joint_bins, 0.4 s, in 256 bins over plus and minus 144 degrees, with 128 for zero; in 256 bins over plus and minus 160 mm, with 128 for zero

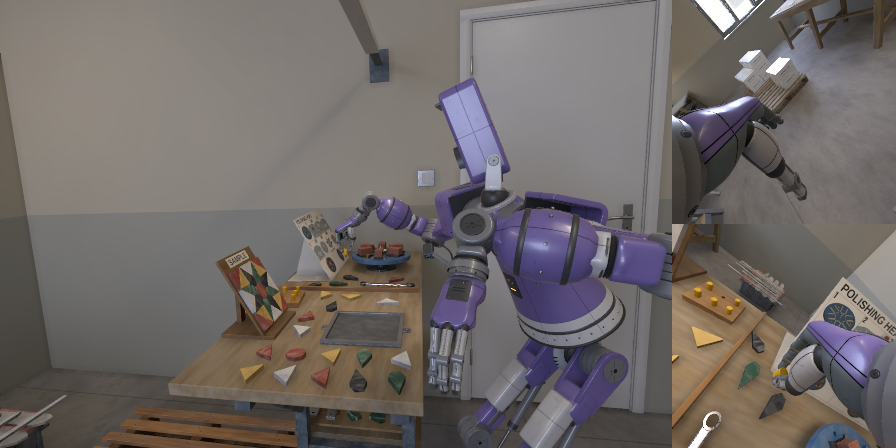R joints 15 66 44 101 62 -84 11, 420 -564 144, 1 0 -100, 94 -34 1, 4, tips 16 33 124, 17 57 125, 6 45 62, -10 43 56. L joints 132 91 -94 129 59 -95 84, 415 423 158, 0 0 -100, -64 -77 0, 96, tips 15 12 123, 21 -106 124, 4 -106 125, -13 -107 122. Torso joints 396. Base. Camera 662 984 480, -13 -98 -15, -99 14 -5

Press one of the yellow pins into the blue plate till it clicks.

124 120 147 128 128 118 114 0 128 128 128 128 128 128 128 128 128 128 128 128 128 128 128 128 128 128 128 255 128 128 128 128 128 128 128 128 128 128 128 128 128 128 128 128
